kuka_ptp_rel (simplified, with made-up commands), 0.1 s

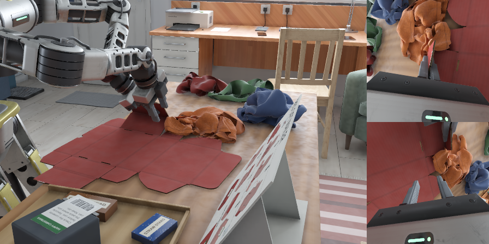R joints 80 28 -94 96 77 -53 -82, 486 9 121, 23 45 -86, 39 77 50, 45. L joints 88 31 -125 118 26 -81 72, 463 157 72, 69 20 -70, -36 -74 -57, 2. Torso joints 415. Base. Camera 579 -1168 534, -2 93 -35, 100 2 1

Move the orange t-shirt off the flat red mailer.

R: PTP_REL {A1 0.02, A2 0.03, A3 0.00, A4 0.09, A5 -0.06, A6 -0.02, A7 0.08}
L: PTP_REL {A1 -0.21, A2 1.79, A3 0.22, A4 -0.33, A5 -0.20, A6 3.07, A7 -0.23}
L: GRIP(1.2)
